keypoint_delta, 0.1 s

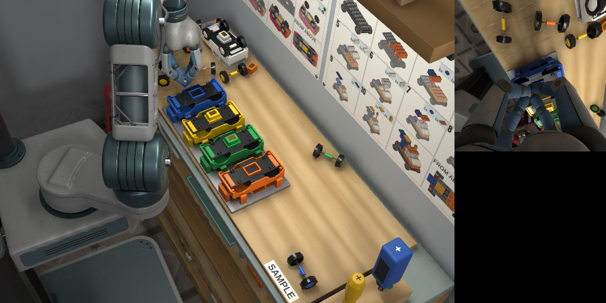R -103 999 1057, 9 98 -16, 78 -17 -61, 6, tips 0 -12 155, 18 0 155, 0 13 155, -16 0 155. Base. Camera 1135, 0 78 63, 100 0 0

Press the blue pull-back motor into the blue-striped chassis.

R526499492502499493490501496t500513492i475500485m501479487r519500489 B500500500
